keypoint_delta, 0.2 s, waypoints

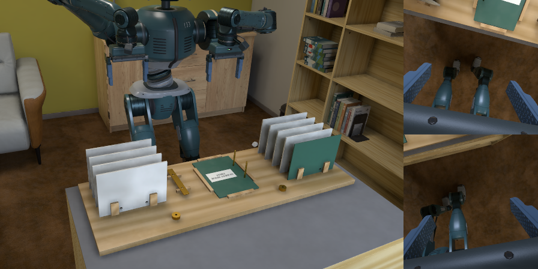R -224 476 1235, 0 100 0, -90 0 -44, 110. L 109 467 1303, 0 100 0, -90 0 -44, 110. Base. Camera 1609, 3 48 88, 100 -6 0

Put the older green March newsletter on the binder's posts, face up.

R500500499501501501501501501 L500500499500501501500501501 B610526462
